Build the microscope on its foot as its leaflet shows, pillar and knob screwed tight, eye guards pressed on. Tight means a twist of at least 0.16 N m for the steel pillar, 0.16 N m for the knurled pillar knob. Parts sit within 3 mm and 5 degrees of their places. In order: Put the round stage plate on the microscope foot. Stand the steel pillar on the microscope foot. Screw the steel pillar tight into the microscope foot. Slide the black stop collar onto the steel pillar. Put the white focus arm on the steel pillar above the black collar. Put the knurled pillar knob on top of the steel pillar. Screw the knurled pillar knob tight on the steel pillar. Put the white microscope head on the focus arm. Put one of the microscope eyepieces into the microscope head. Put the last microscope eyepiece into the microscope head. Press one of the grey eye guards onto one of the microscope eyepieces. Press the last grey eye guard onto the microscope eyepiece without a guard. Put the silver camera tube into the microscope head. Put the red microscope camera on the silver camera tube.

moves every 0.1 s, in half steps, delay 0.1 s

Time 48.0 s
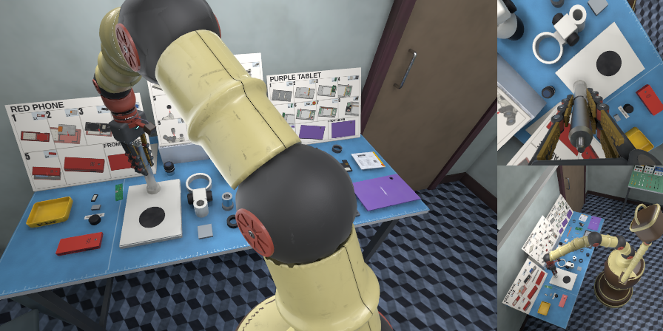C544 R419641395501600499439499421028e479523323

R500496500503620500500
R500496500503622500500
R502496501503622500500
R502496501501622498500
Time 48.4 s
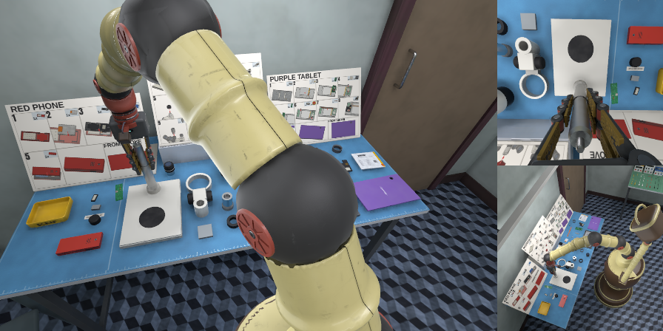C544 R419641395501600499400500495028e480523323

R502496501501622498500
R502496501501622498500
R502496501501618498500
R502496501501602498500
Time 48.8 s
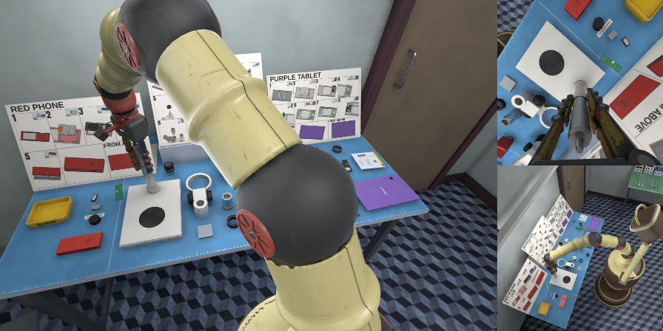C544 R419641395500600499425501566028e480523323

R503496500501578498500
R503496500500546500500
hold
hold
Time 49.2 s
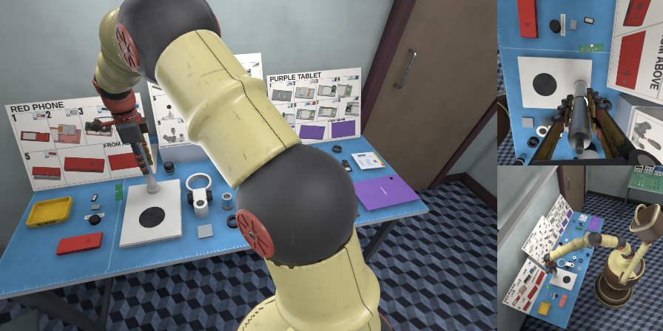C544 R419641395501600499473501596028e480523323

hold
R503494500500498500514
R503494500500498500511
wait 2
R503496500
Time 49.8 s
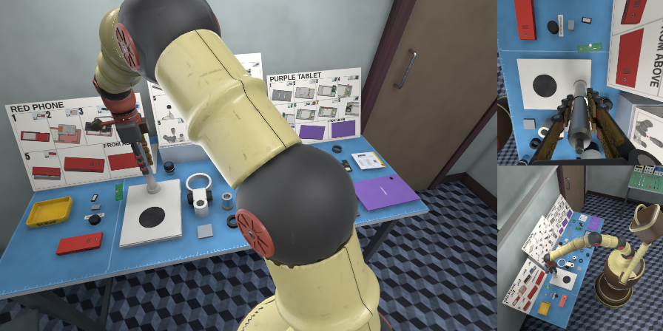C544 R419641395501600499474501596033e480523323

hold
R502496497500484500500
R502496497500458500500
R502496497500426500500
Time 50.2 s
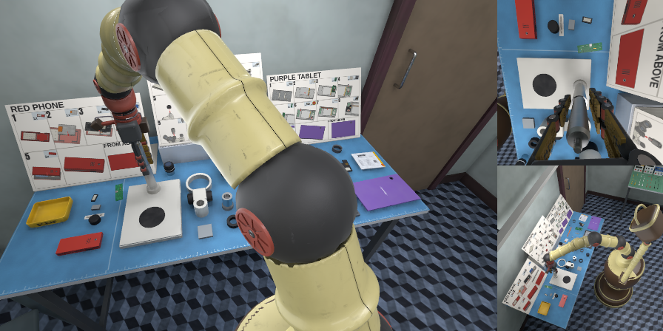C544 R419641395501600499466501594040e480523323

R501496498500398500500
R501496498499384502500
R503496500499380502500
R503496500500378503500
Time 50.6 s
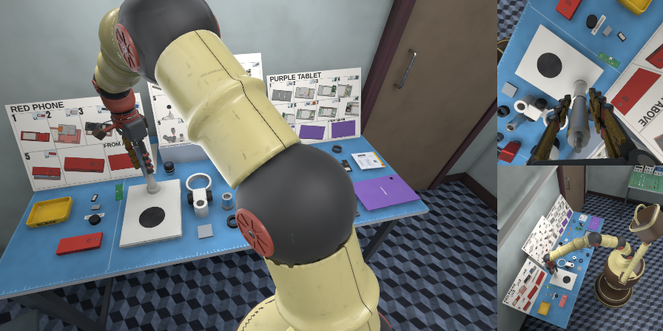C544 R419641395501600499412501548040e479523323

R504496498502378501500
R502496497500380500500
R502496497500380500500
R501496498500378500500
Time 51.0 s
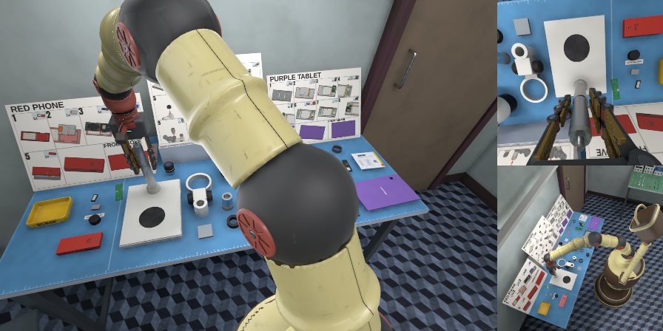C544 R419641395501600499404501473040e480523323

R503496500500378500500
R503496500500378500500
R501496498499380502500
R502496497499380502500
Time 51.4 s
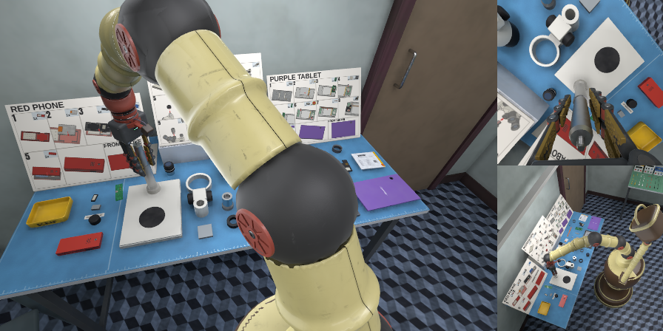C544 R419641395501600499459500409040e480523323

R502496497500378500500
R502496497500378500500
R501496498500380500500
R503496500499380502500
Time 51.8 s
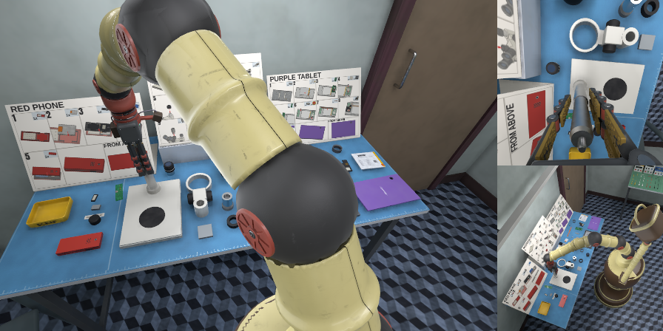C544 R419641395501600499553498415040e479523323

R501496498499378502500
R502496497500378503500
R502496497502378501500
R502496497500390500500
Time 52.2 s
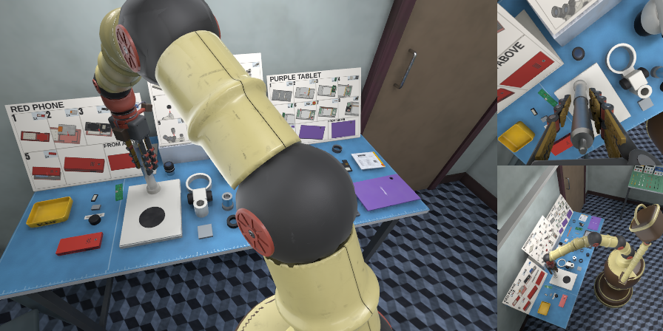C544 R419641395501600499599499486040e480523323

R501496498500408500500
R501496498499438502480
R504496498500470500500
hold
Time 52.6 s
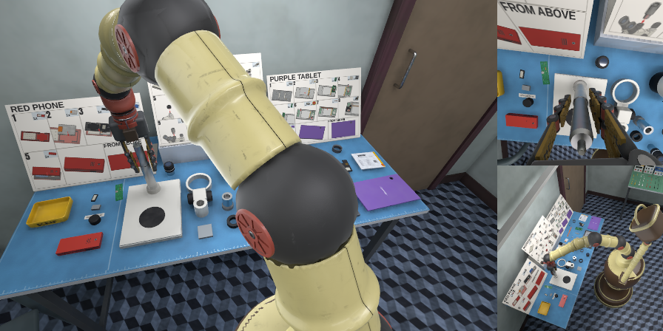C544 R419641395501600499592500540040e479523323

hold
hold
hold
hold
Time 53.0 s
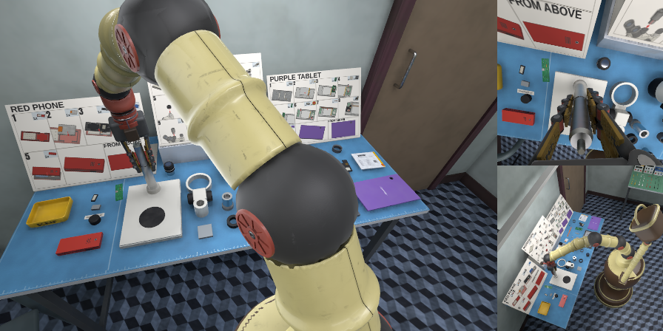C544 R419641395501600499590499543029e479523323

hold
R501496498500516500500
R501496498500544500500
R503496500500576500500
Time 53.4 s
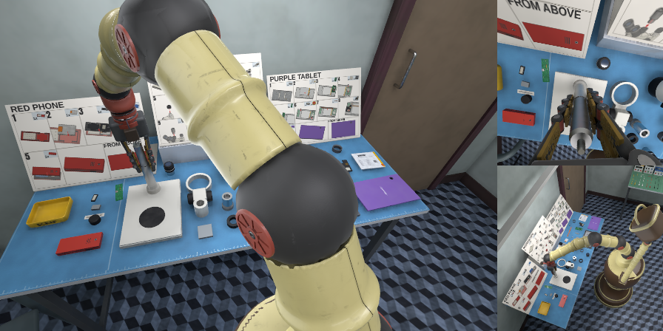C544 R419641395501600499593499536028e479523323

R503496500502600501500
R501496498502614501500
R501496498500620500500
R501496498500622500500
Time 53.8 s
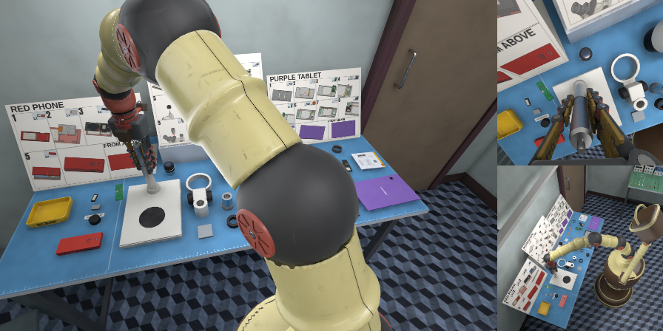C544 R419641395501600499597499475028e480523323

R501496498500622500500
R501496498501622498500
R500496500501622498500
R500496500500622500500
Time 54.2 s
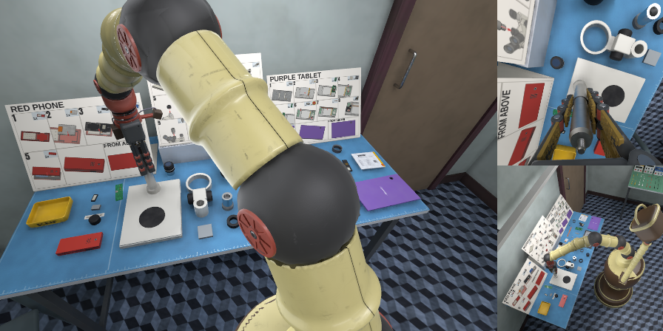C544 R419641395501600499532499405028e479524323

R500496500502622501500
R500496500502620501500
R500496500503620500500
R500496500503622500500
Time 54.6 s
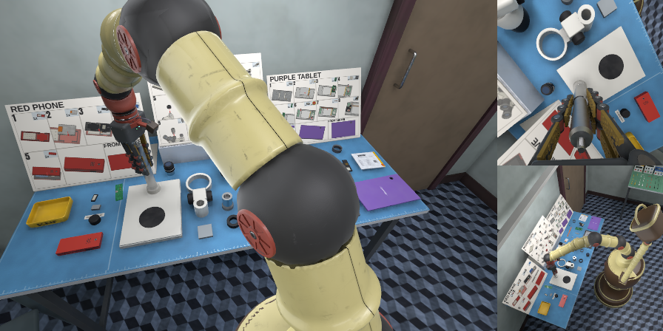C544 R419641395501600499449499414028e479524323

R500496500503622500500
R502496501503622500500
R502496501503622500500
R502496501501622498500
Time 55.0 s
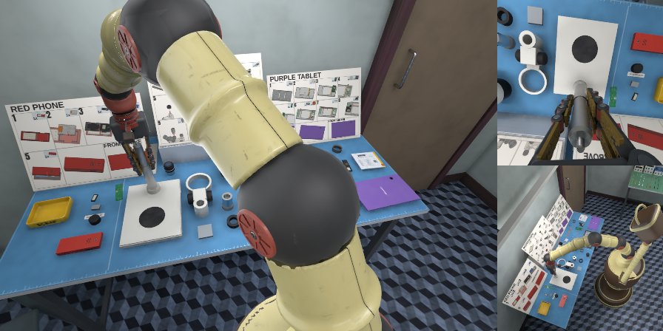C544 R419641395501600498403500474028e480524323

R502496501501620498500
R502496501501622498500
R501496498503624500500
R501496498502614501500
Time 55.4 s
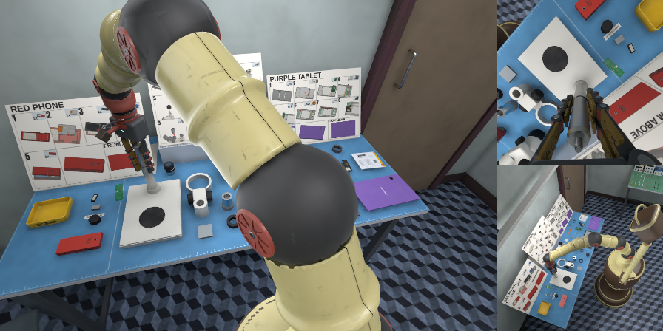C544 R419641395502600498417502556029e479524323

R500496500501596498500
R500496500500566497500
R501496498500534500500
hold
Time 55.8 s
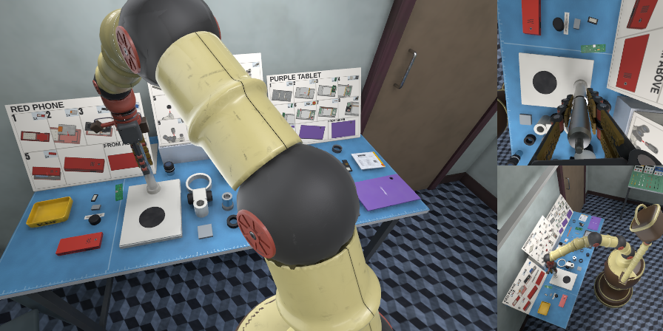C544 R419641395501600499469502595029e479524323

hold
hold
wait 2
R503496500502522501500
R503496500502548501500
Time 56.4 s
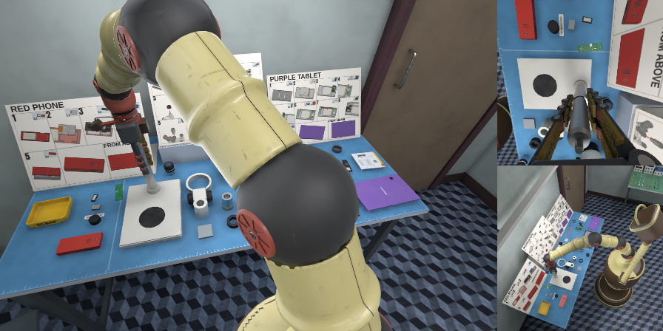C544 R419641395501600499473502596028e479524323

R502496501501572498500
R500496500501584498500
R500496500502580501500
R503496500502564501500
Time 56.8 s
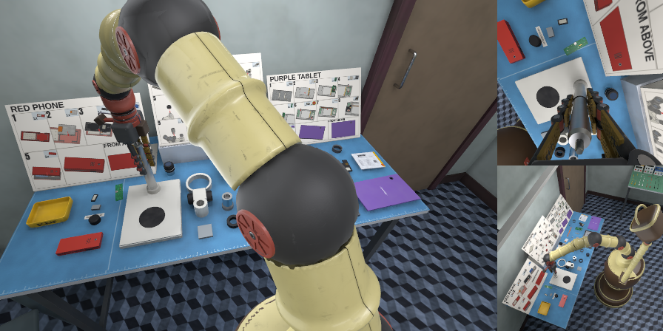C544 R419641395502600499517501599029e479524323

R503496500502538501500
hold
hold
hold
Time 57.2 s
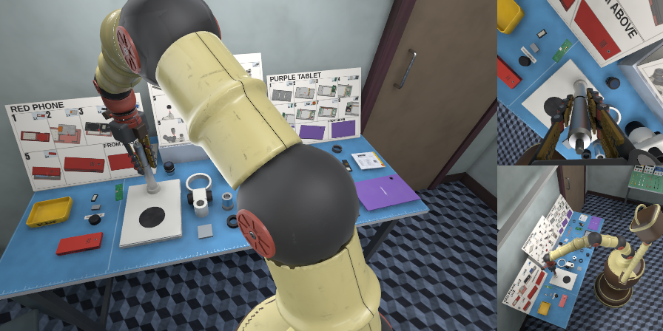C544 R419641395501600499544501590029e479524323

hold
hold
R503496500502502501514
hold
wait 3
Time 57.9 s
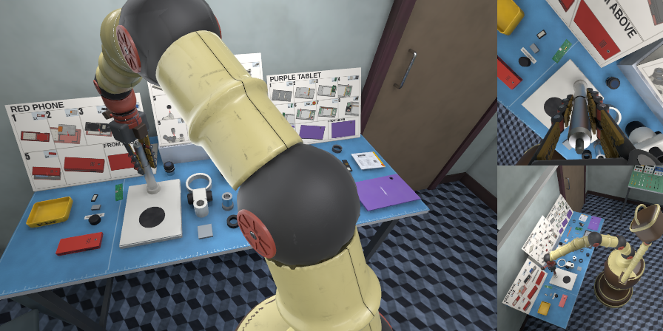C544 R419641395500600499545501589028e480524323

hold
hold
hold
hold
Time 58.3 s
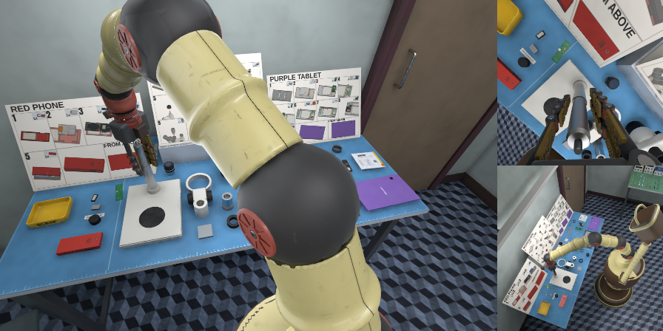C544 R419641395500600499545501589043e480523323

R501496498
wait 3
R502486497498498499500
R502472497
R501448498
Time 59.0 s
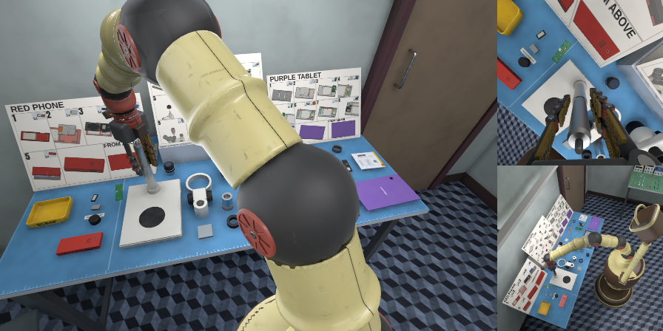C544 R419641395501600499545501589043e480523323

R504430498
R503414500
R503408500
R500404500
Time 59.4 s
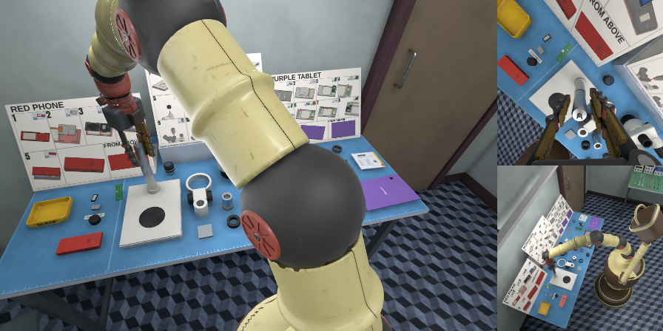C544 R419628395501600499544501590043e482519320

R507412498498500499517
R531438486500502500500
R562472472500504500500
R590504459500506500500
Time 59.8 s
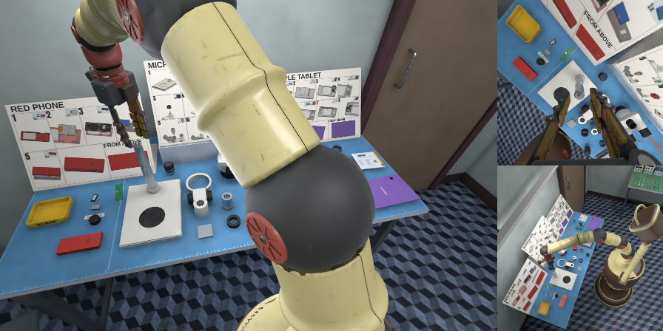C544 R422611394501600499545501589043e489511315

R605528453500508500500
R609546451500508500500
R607554451500508500500
R602558453498508499500
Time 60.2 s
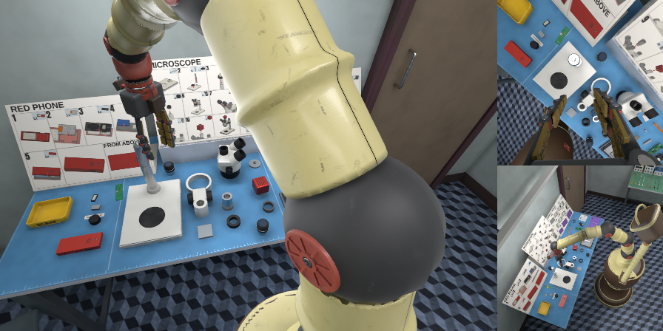C544 R443618384500600499550501587060e501503306

R600560453500508497500
R600562453501508498500
R602562453501508498500
R602562453500510500500
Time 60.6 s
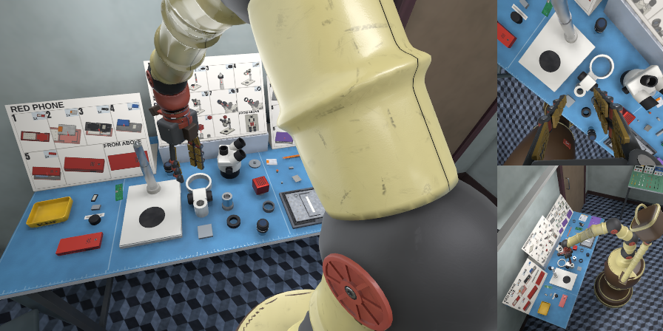C544 R461630376500600499554501584060e507501302

R601562455500510500500
R594562457501508498500
R584562461500506497500
R558560471500504497500
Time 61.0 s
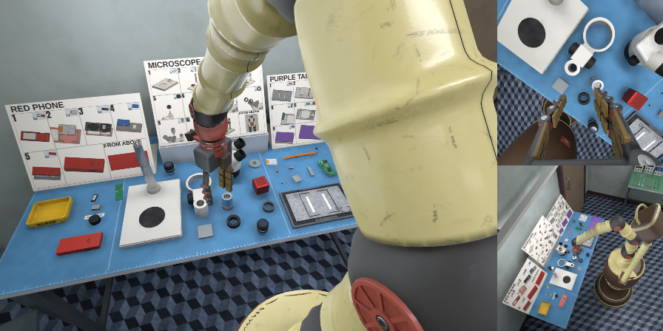C544 R482643366499600499560501580060e514500299

R535558484
R515544494
R506530495
R501512498
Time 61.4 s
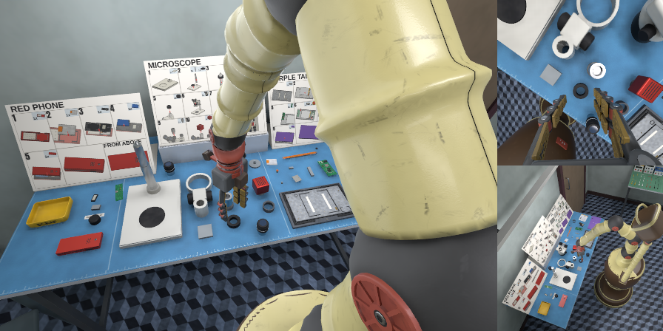C544 R490656362500600499561501579060e515504303

hold
hold
hold
hold
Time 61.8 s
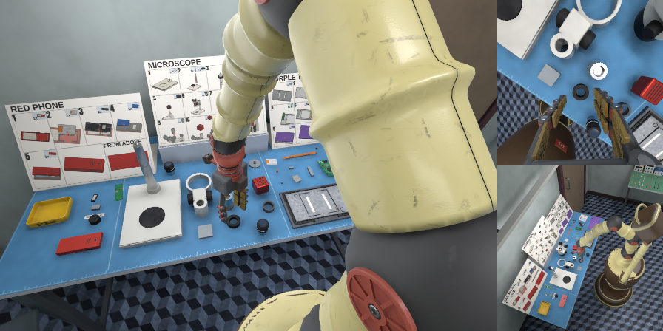C544 R490658362501600499561500579060e514504304

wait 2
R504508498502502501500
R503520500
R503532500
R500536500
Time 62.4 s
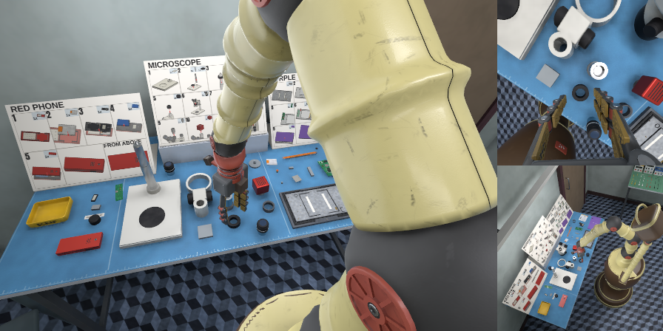C544 R490661362500600500562500579060e513506307

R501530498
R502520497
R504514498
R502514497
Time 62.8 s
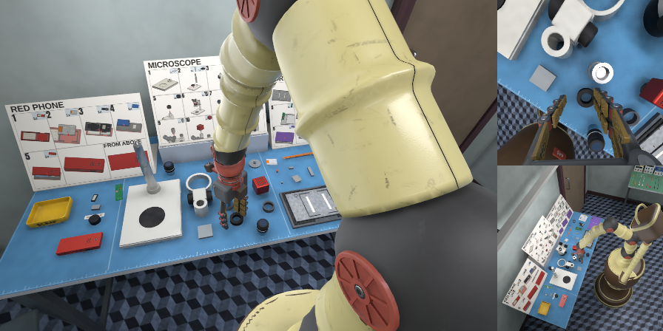C544 R490667363500600500562500579060e512509310

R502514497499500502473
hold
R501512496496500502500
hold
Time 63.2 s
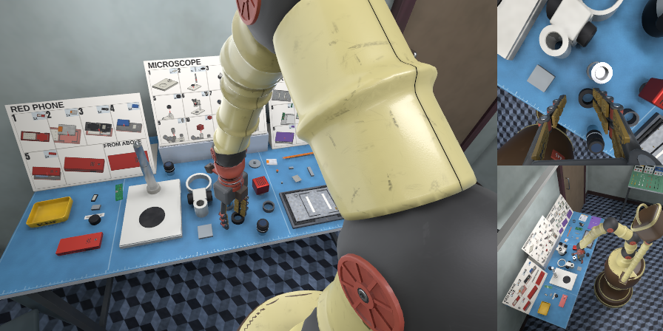C544 R490667363501600501562498579060e511509310

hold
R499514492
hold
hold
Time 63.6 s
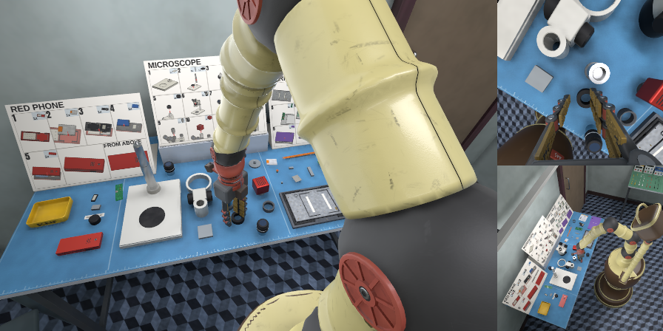C544 R491667364502600502562497578034e511509310

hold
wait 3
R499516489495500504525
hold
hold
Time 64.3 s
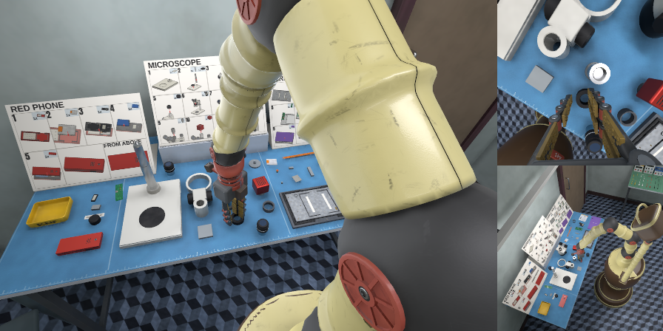C544 R490667364502600502562497578034e511509310

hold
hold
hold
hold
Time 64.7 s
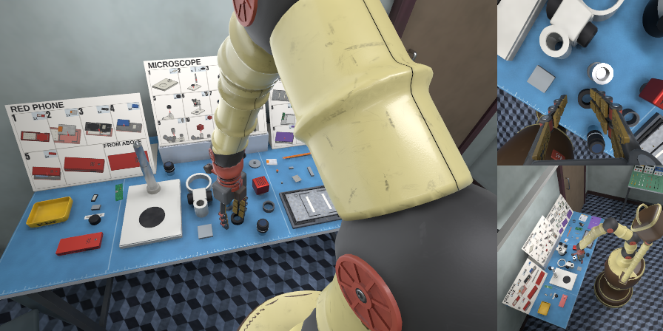C544 R490667363502600501562498578060e511509310

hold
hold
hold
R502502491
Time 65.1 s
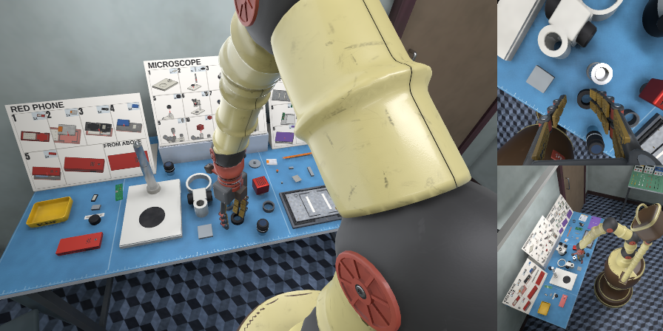C544 R490667363501600501562498578059e511509310

R502490491
R502474491
R502456497
R502452497
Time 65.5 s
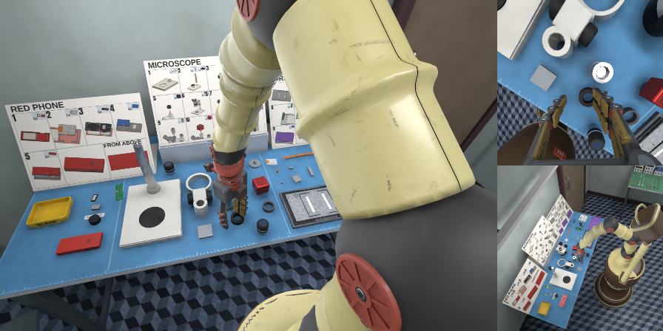C544 R490663362501600500562500578059e513507307

R502460497
R501474498
R500486500
hold
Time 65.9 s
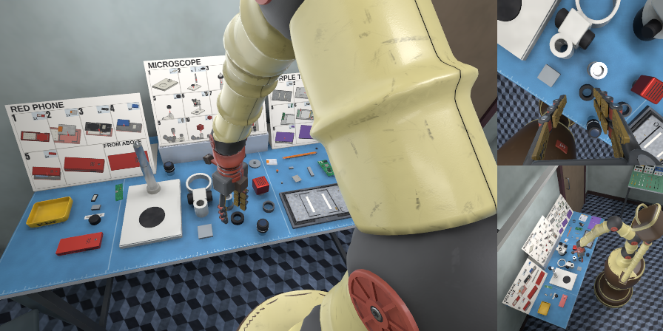C544 R490658362500600500562500578059e514504304

hold
hold
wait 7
R513500510
R521506519
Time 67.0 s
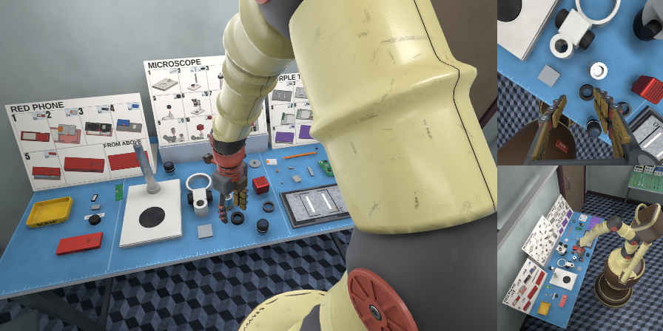C544 R490658362500600499562500578059e514504304

R519526518
R511542509500498500500
R506542502
R503528500
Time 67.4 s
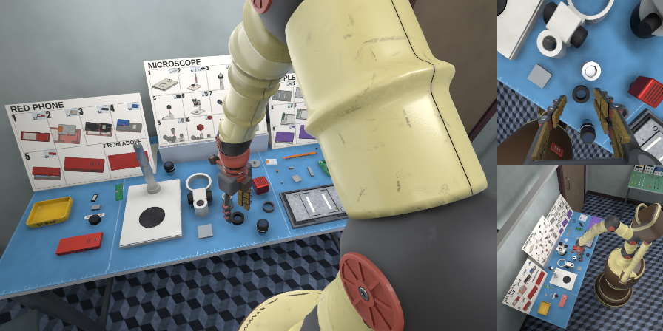C544 R493664366500600499561501579059e513509311

R502518497
R502514497
R503508500
hold
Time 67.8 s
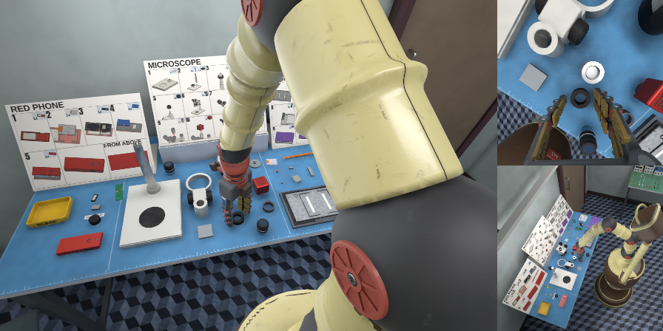C544 R493668365500600499561500579059e513510313

hold
R501496498502500501474
hold
hold
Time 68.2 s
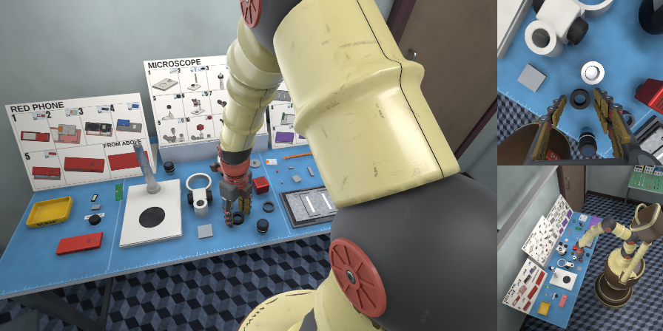C544 R493669366500600499561500579059e513511313

R501498498
hold
hold
hold
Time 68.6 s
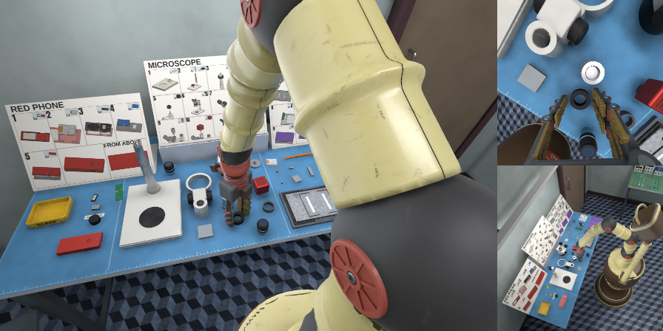C544 R493669366500600500561500579050e513511313

hold
hold
hold
hold
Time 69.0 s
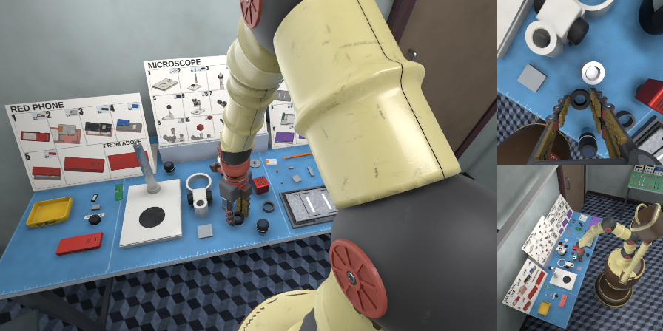C544 R493669366500600500561500579041e513511313

hold
R501486498
R501472498
R501448498500496500500
R497430500498492499500
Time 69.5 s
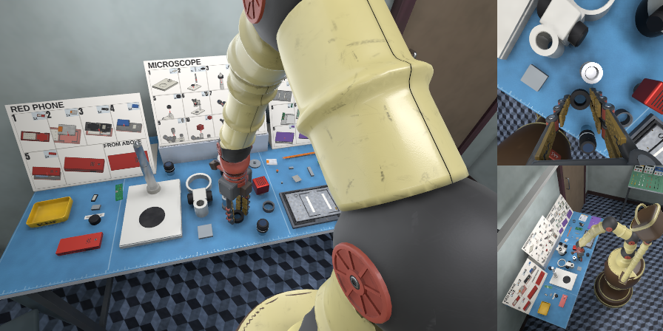C544 R493664366500600500561500580041e514508310

R471420511500486500500
R442418523500480500500
R422422528498478499500
R414426532497478500500
